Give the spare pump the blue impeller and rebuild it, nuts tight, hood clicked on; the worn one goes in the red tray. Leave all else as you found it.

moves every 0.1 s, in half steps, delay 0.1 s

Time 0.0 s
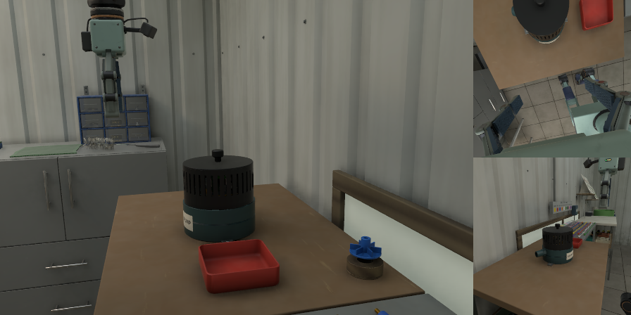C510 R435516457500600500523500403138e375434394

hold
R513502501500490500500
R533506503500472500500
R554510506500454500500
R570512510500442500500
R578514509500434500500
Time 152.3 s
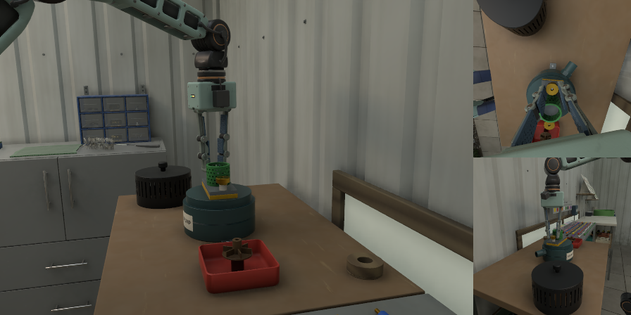C510 R485546476500600500591500542029e422457417

R500500500500574500500
R500498500500550500500
R500498500500520500500
hold
hold
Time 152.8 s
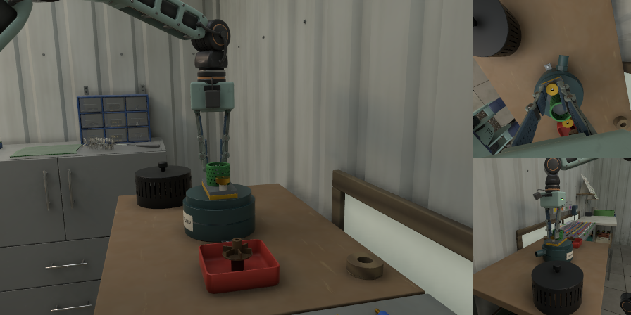C510 R485546475500600500600500509027e421456418

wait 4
R499496499500532500500
R499496499500556500500
R500498500500546500500
R499498501
hold
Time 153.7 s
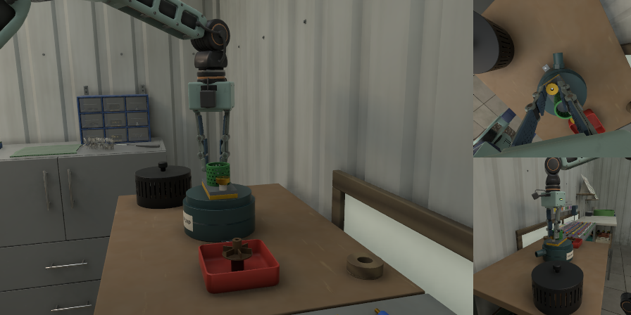C510 R485546475500600500598500483029e420456419

hold
R500498500500514500500
R500498500500524500500
R499498499500518500500
hold
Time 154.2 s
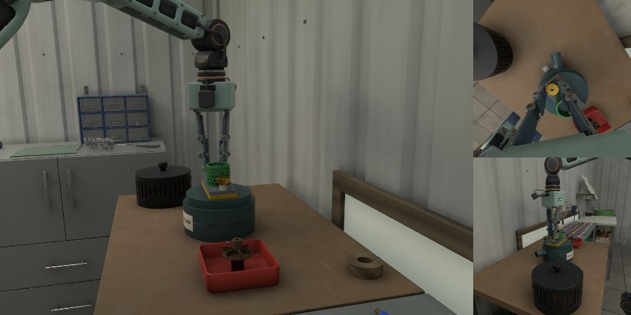C510 R485546475500600500596500473029e419456420

hold
R499498499499502501514
hold
R499498501500502500500
hold
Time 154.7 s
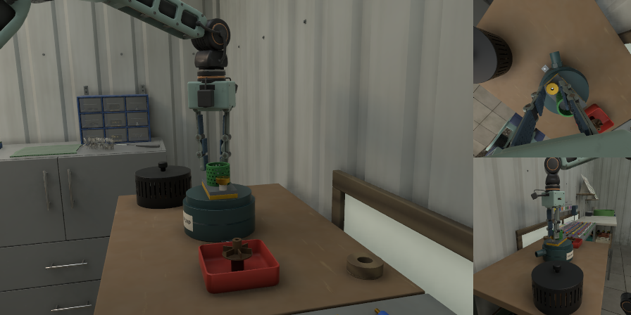C510 R485546475500600500596500472043e419456420

R500490500
R501470499
R499454501
R493452507500496500500
R478466524500490500500
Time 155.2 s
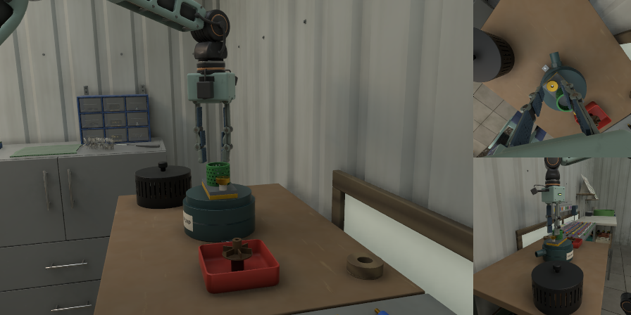C510 R485539476500600500596500472043e418455419

R460488547500484500500
R445508563500480500500
R437518572500478500500
R434520575500476500507e479508538
R434520575500476500500
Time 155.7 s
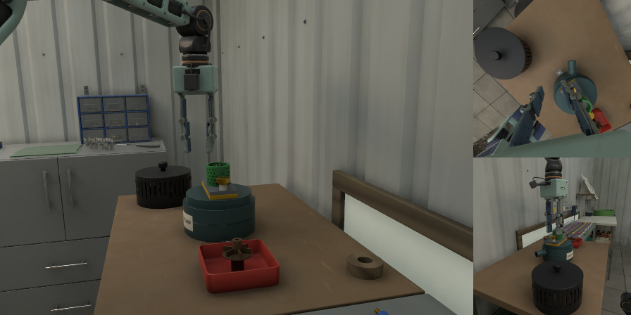C510 R472538491500600500599500489043e414455426

R434520575500476500500
R435518574500476500500
R435518571500476500500
R437520569500478500500
R446518562501480501500
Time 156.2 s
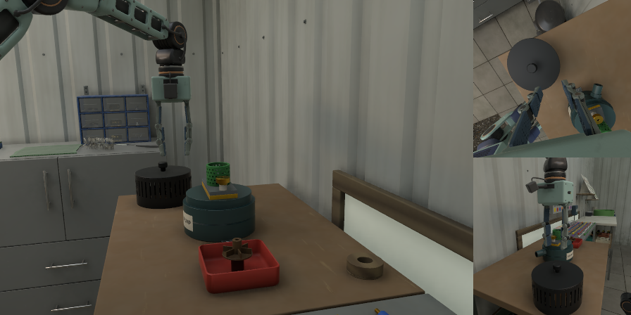C510 R454543511500600499599500511050e410460437

R461512546501484501500
R476506527
R489502512501496499500
hold
hold
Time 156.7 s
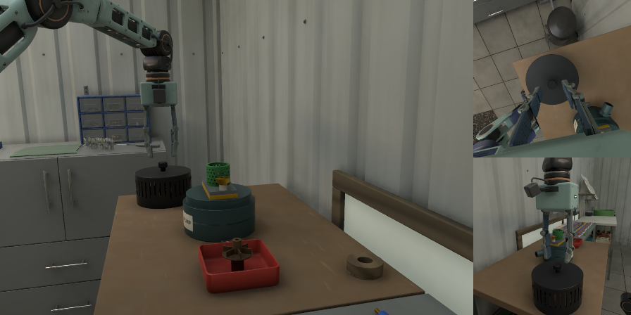C510 R446546520500600500598500521050e409463441

hold
hold
hold
R500502500
hold
hold
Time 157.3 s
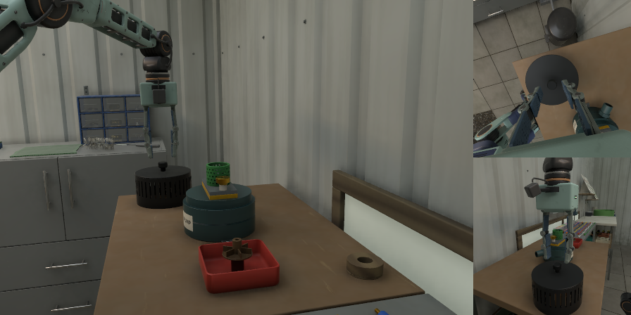C510 R446546520500600500598500521050e409463441

hold
R501516501
R501530501
R500536500
R500530500
R500522500
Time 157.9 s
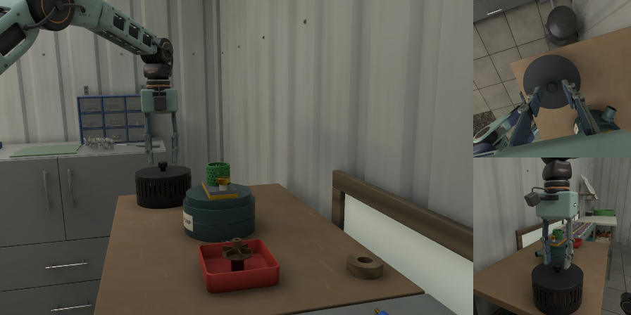C510 R447552520500600500598500521050e410464442

R500516500
R500508500
hold
hold
R500500500500500500460
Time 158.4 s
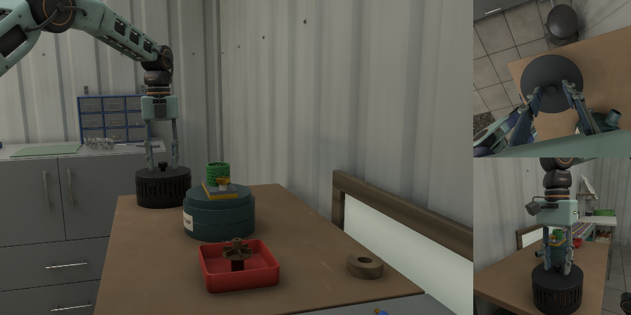C510 R447555520500600500598500521050e410464442

R500500500500500500460
R500500500500500500460
R500500500500500500461
hold
hold
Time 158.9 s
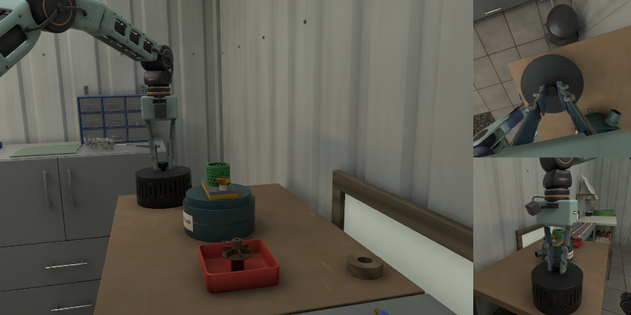C510 R447555520500600500598500521025e410465442

hold
hold
R501478499
R503454494
R512430484
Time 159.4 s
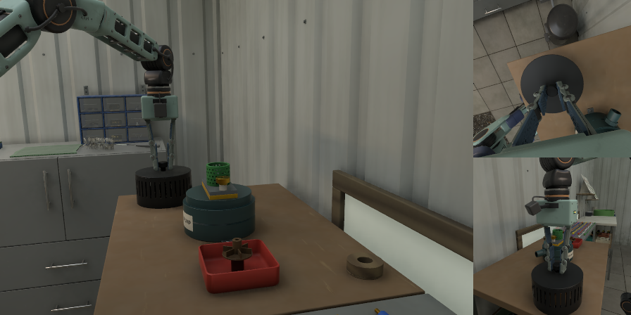C510 R447552519500600500598500521024e409463441

R521422471
R532420456
R540426444
R548434436
R554440430
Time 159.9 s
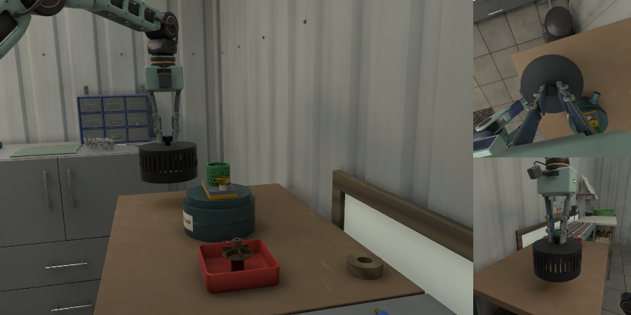C510 R455532509500600500598500521024e410456432

R555444425
R555448425
R555454425
R557456422
R557458422
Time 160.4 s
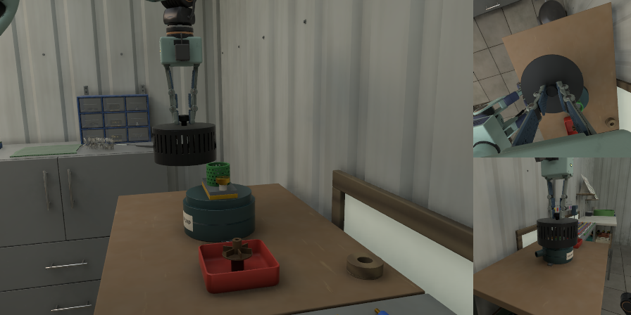C510 R469518488500600500598500521024e412451421

R557460422
R556468424
R553480427
R545506439
R533532455
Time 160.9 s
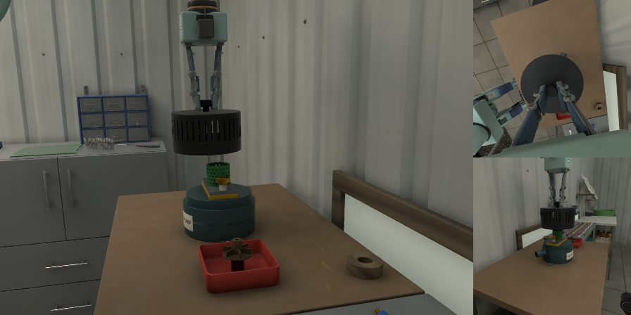C510 R484510468500600500598500521024e416450413

R521558474
R509572487
R503568497
R500554500
R500538500
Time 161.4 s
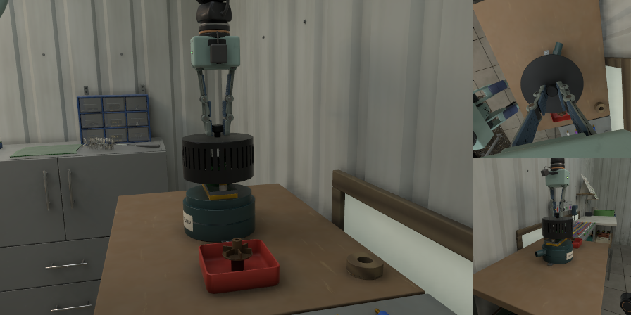C510 R488527463500600500598500521024e417451411

R499528499
R499514499
hold
hold
hold
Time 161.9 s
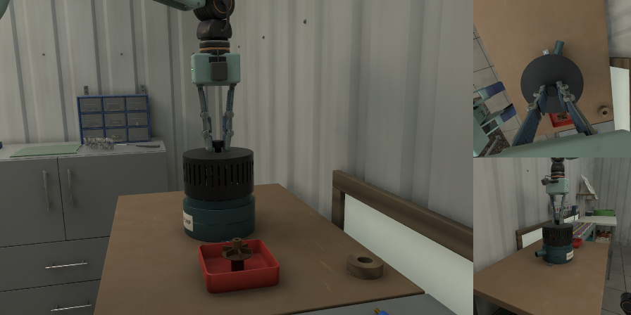C510 R488532462500600500598500521024e417451411

hold
R499510501
R499520501
R501524501
R501520501
R500522500
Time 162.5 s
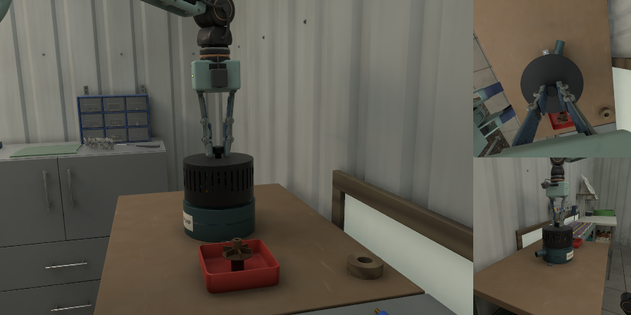C510 R488537463500600500598500521024e418452411

R500522500
R500530500
R500536500
R500538500
hold
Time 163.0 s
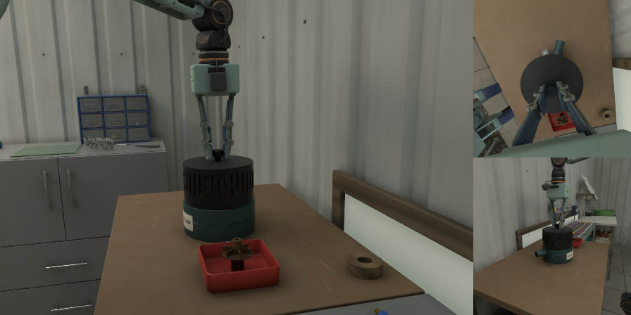C510 R488537463501600500598499521024e418451411

hold
R501522499
R501508499
R500502500
R500496500
R500494500
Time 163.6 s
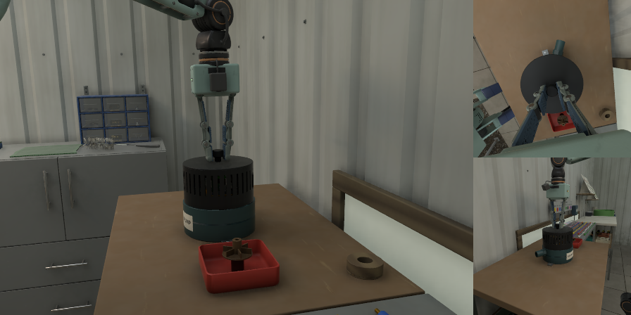C510 R488537463501600500598499521024e417451411

R500492500
hold
hold
R500498500500500500500
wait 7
R500500500500500500525
hold
hold
hold
hold
hold
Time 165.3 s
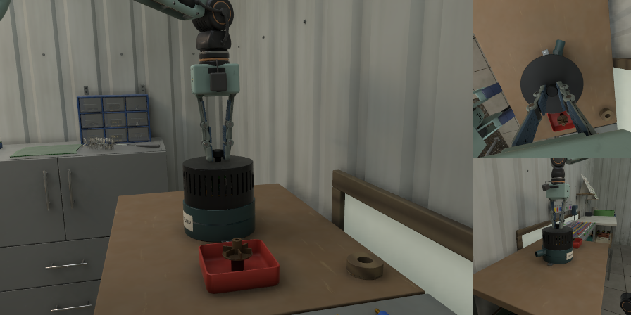C510 R488537463501600500598499521027e417451411

hold
hold
R500496500
R500478500499500501500
R499458499
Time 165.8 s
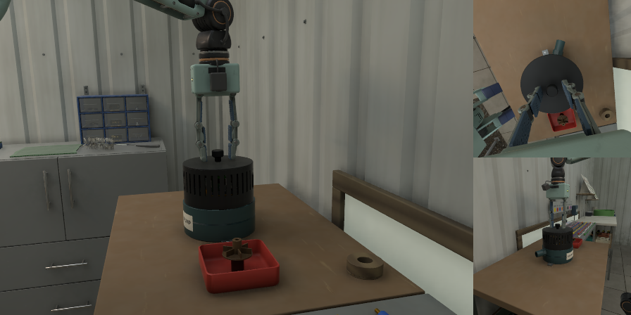C510 R488536463501600500598499521049e417451411

R491444498
R477438495
R454440491
R434450486500500500540
R427458482500500500540
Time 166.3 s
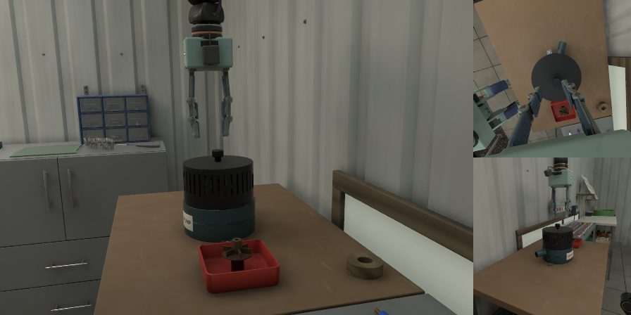C510 R481522461501600500598499521049e408445407

R431464483499500501540
R446474488500500503540
R461482492500500503531
R483492495
R494498500
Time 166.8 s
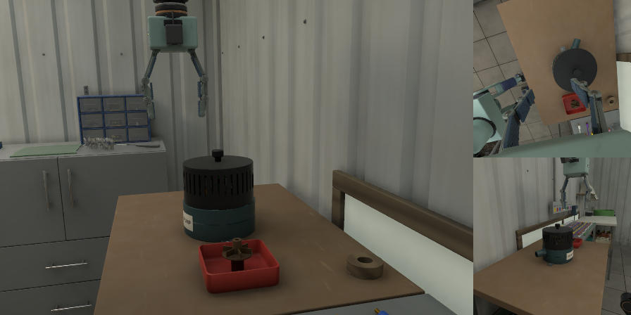C510 R466514458500600500598500521101e397439402

hold
hold
hold
hold
hold
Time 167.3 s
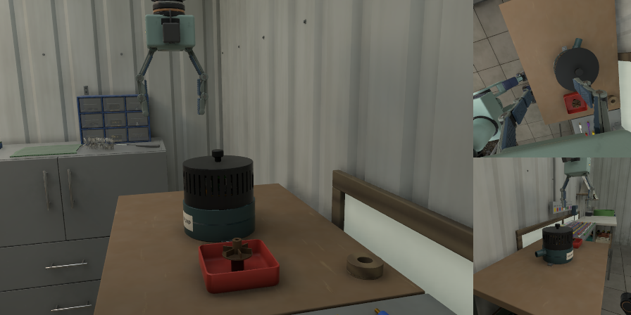C510 R466514458500600500598500521100e398439403

hold
hold
hold
hold
hold
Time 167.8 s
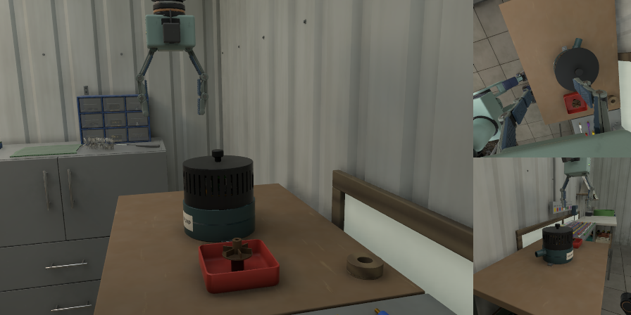C510 R466514458500600500598500521100e398439403

done
